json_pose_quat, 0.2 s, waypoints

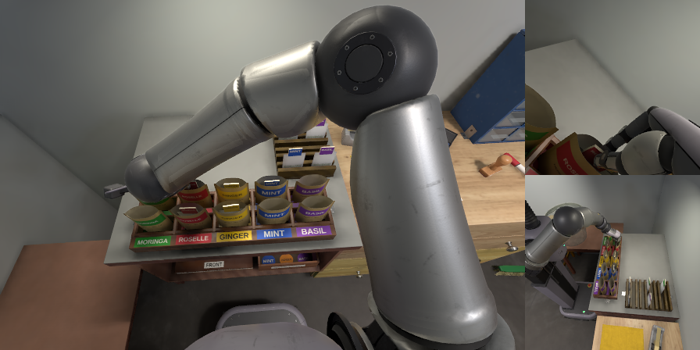R 412 144 131, 1 3 -100, 99 -11 1, 0, tips 12 34 105, 14 46 106, 5 37 55, -8 36 48. Base. Head -4 57. Camera 121 -5 593, 54 -4 -84, -7 -100 0
{"arm": {"position": [0.412, 0.144, 0.131], "rotation": [0.008, -0.744, -0.668, -0.013], "gripper": 0.000, "thumb": [0.012, 0.034, 0.105], "index": [0.014, 0.046, 0.106], "middle": [0.005, 0.037, 0.055], "ring": [-0.008, 0.036, 0.048]}, "base": [0.000, 0.000, 0.000], "head": [-0.070, 0.994]}

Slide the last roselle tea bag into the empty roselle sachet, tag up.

{"arm": {"position": [0.412, 0.144, 0.126], "rotation": [0.009, -0.743, -0.669, -0.014], "thumb": [0.014, 0.045, 0.102], "index": [0.015, 0.035, 0.102], "ring": [-0.008, 0.035, 0.048]}}
